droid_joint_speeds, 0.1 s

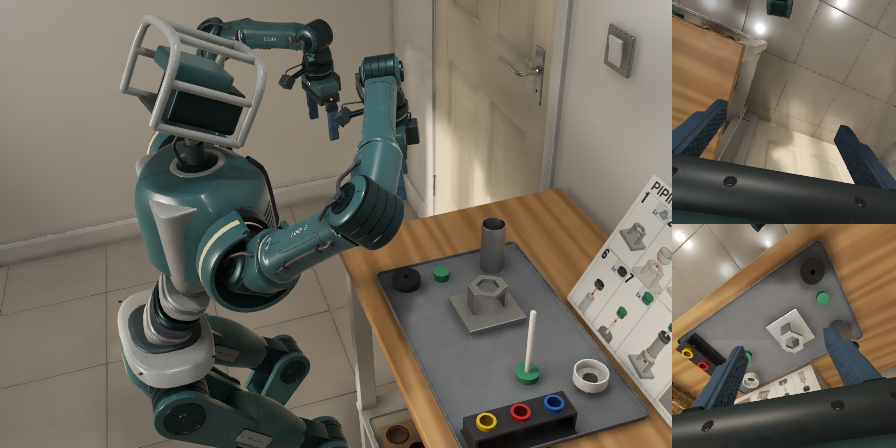R joints 149 45 -108 108 -52 102 -91, 349 -201 1096, 11 -6 -99, 48 87 -1, 78. L joints 135 51 -105 113 -57 98 -119, 362 206 1024, 0 0 -100, 0 100 0, 110. Torso joints 258. Base. Camera -156 -1205 1805, 28 77 -58, 91 -40 -8

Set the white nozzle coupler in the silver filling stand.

[-0.03, 0.21, -0.32, -0.27, -0.49, 0.15, 0.13, 0.29, 0.01, -0.01, 0.01, -0.02, 0.01, 0.02, -0.01, 0.00, -0.009, 0.000, 0.000, 0.00]
